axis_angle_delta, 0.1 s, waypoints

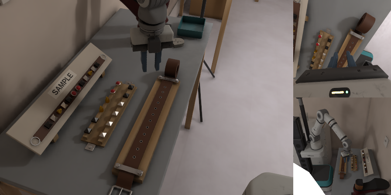R 461 -359 123, 0 0 -100, -90 -43 0, 27. Camera 329 241 586, 17 -70 -70, -97 -24 1

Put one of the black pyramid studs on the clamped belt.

position: 6.2 -0.6 -5.4; rotation: 0.00 -0.03 -1.00 22.2
